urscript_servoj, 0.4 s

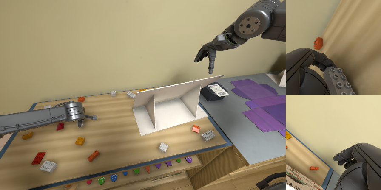R joints -10 123 19 107 105 -53 31, 503 -350 334, 0 0 -100, 100 0 0, 81, tips 13 -10 103, 18 89 104, 3 90 105, -11 90 102, -24 88 86. L joints 91 45 -115 105 40 -71 75, 556 242 44, -2 33 -94, -100 -6 0, 58, tips 13 -3 105, 20 -73 105, 5 -73 105, -8 -34 52, -18 -33 47. Torso joints 665. Base. Head -12 43. Camera 135 -18 561, 72 -15 -68, -20 -98 0
servoj([-0.1736, 2.1492, 0.3313, 1.8732, 1.8258, -0.9308, 0.5494]) # right
rq_move(0) # right
set_thumb([0.013, -0.010, 0.103]) # right
set_index([0.018, 0.089, 0.104]) # right
set_middle([0.003, 0.090, 0.105]) # right
set_ring([-0.011, 0.090, 0.102]) # right
set_little([-0.024, 0.088, 0.086]) # right
servoj([1.5797, 0.7886, -2.0015, 1.8294, 0.6934, -1.2399, 1.3036]) # left
rq_move(72) # left
set_thumb([0.013, -0.003, 0.105]) # left
set_index([0.020, -0.073, 0.105]) # left
set_middle([0.005, -0.073, 0.105]) # left
set_ring([-0.008, -0.034, 0.052]) # left
set_little([-0.018, -0.033, 0.047]) # left
set_torso([0.665])
set_base([0.000, 0.000, 0.0000])
set_head([-0.2042, 0.7432])

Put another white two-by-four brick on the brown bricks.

servoj([-0.1740, 2.1497, 0.3318, 1.8723, 1.8264, -0.9312, 0.5489]) # right
servoj([1.5111, 1.0572, -1.9028, 1.8286, 0.8697, -0.6927, 1.2840]) # left
rq_move(119) # left
set_thumb([0.014, -0.035, 0.101]) # left
set_index([0.019, -0.056, 0.104]) # left
set_middle([0.005, -0.058, 0.102]) # left
set_ring([-0.008, -0.034, 0.050]) # left
set_little([-0.017, -0.033, 0.045]) # left
